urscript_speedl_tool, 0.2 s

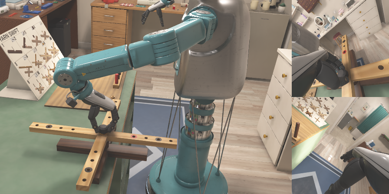R 75 420 1786, 0 100 0, -98 0 19, 96, tips 15 -12 123, 21 106 124, 4 106 125. L -95 538 812, 0 100 1, -94 0 -35, 22, tips 17 -28 124, 24 -65 125, 6 -65 125. Base. Camera 1436, 4 46 89, 100 -8 0

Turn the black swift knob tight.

speedl(in_tool([0.000, 0.000, 0.000, 0.00, 0.00, 0.00]), a=5) # right
rq_move(0) # right
set_thumb([0.000, 0.000, 0.000]) # right
set_index([0.000, 0.000, 0.000]) # right
set_middle([0.000, 0.000, 0.000]) # right
speedl(in_tool([0.002, -0.002, -0.012, 0.00, 0.00, 0.02]), a=5) # left
rq_move(236) # left
set_thumb([-0.010, 0.084, 0.048]) # left
set_index([0.003, -0.036, 0.012]) # left
set_middle([0.002, -0.042, 0.023]) # left
set_base([0.000, 0.000, 0.00])
